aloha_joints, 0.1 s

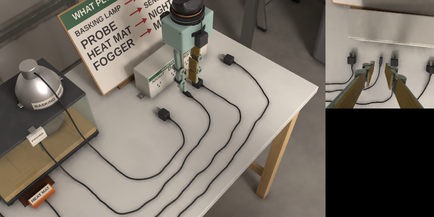R joints 9 48 99 1 34 -8, 821 -118 83, -2 2 -100, -3 -100 -2, 36. Torso joints 163. Camera 299 456 943, 46 -41 -79, -71 -70 -6
[0.154, 0.840, 1.727, 0.026, 0.596, -0.144, 0.20, 0.163]

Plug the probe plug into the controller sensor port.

[0.154, 0.854, 1.735, 0.005, 0.556, -0.122, 0.20, 0.163]
